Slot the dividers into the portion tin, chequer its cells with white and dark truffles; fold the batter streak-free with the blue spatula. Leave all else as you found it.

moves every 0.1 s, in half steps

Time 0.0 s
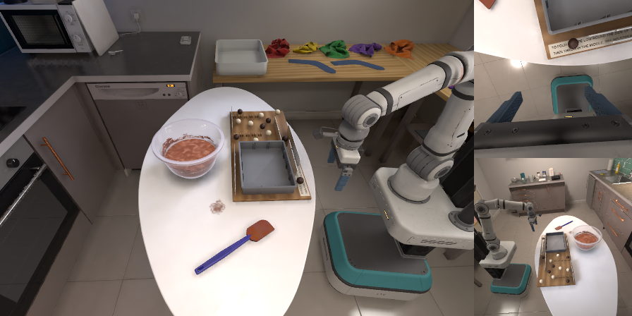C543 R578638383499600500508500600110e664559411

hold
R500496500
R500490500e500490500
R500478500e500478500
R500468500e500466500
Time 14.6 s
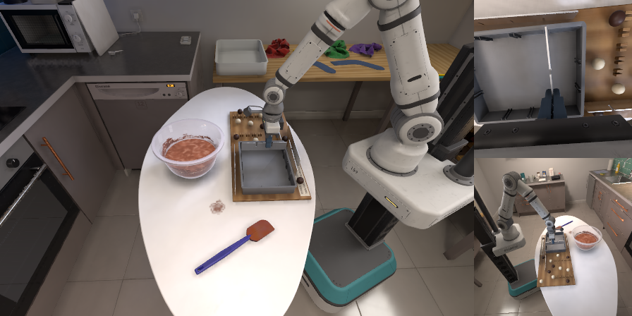C543 R530649432500600501495499600001e584517418

hold
hold
R498500499
R496502500498500499500
R496504500
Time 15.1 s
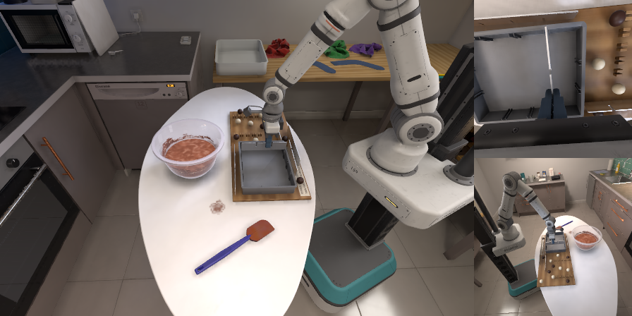C543 R530650432500600500495500600001e584517419

R498508499
R500510500
R500510500
R500510500
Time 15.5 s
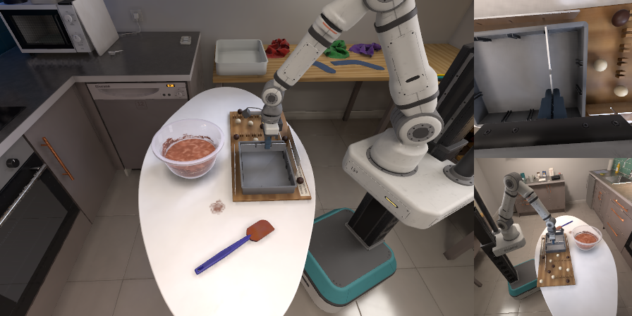C543 R529652432500600500495500600001e582518419

R500510500
R500510500
R499512502
R499512502
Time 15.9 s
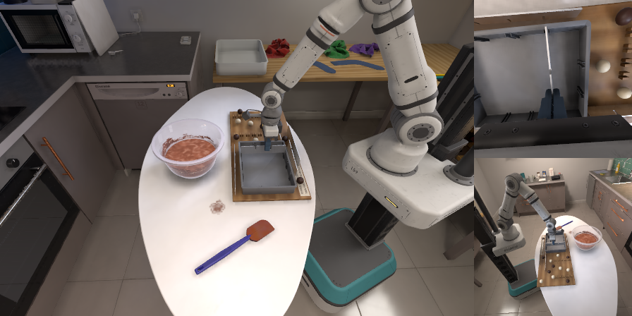C543 R529654432500600499495501600001e581519419

R501510503
R501510503
R501510503
R499512502
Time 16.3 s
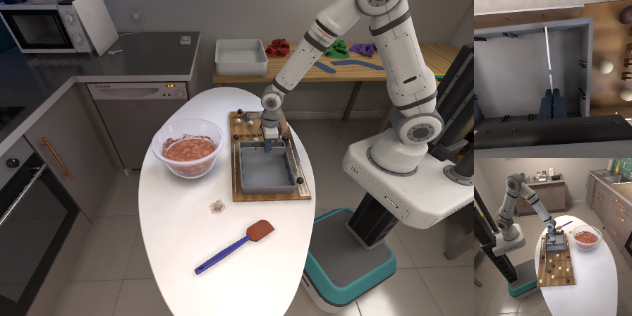C543 R529656432500600499495501600001e579520420

R499510502
R499510502
R501510503
R501512503
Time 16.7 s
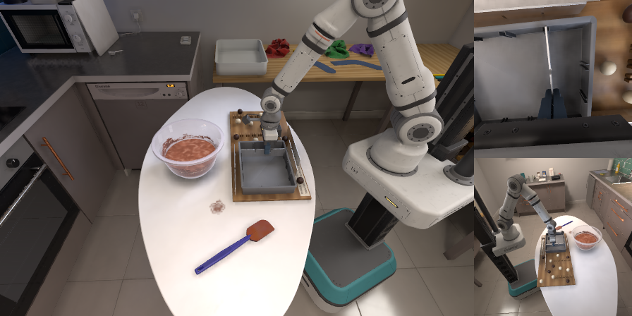C543 R529658432500600499495501600001e578521420

R501512503
R499496502
R499490502
hold
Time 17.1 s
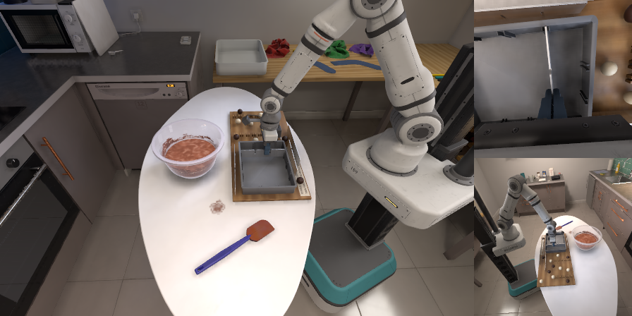C543 R529658432500600499495501600001e578522420

hold
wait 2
R499500502
R499504502502500501500
R499508502
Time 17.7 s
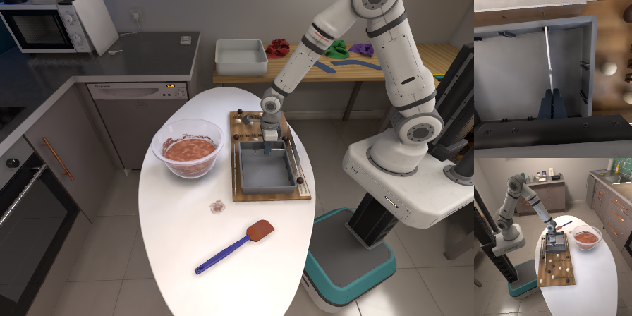C543 R529658432500600500495500600001e578522420

R501510503
R501510503
R501510503
R499508502
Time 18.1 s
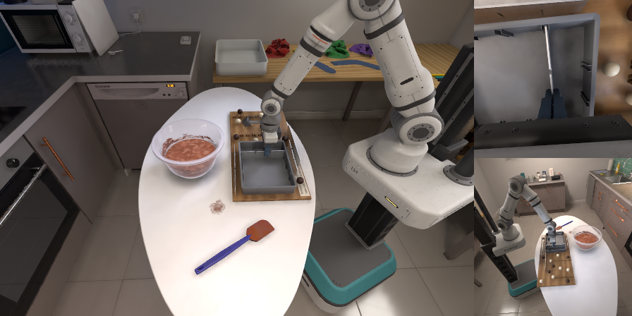C543 R529661432500600500495500600001e576523420

R499508502
R499510502
R499500502
hold
